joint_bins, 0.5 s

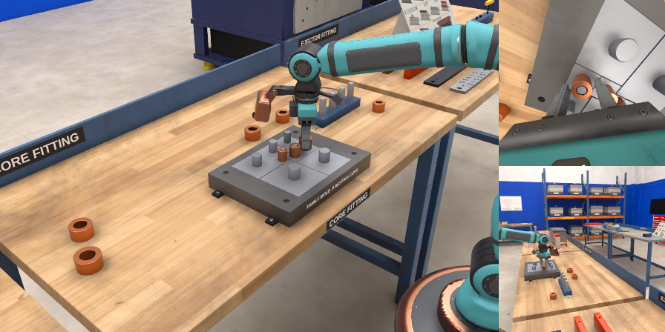R joints -18 -4 107 0 77 -21, 587 174 930, 0 0 -100, -63 77 0, 46. Camera -150 1231 1619, 57 -64 -51, -75 -66 -2

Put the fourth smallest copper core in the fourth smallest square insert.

153 122 120 128 143 138 141
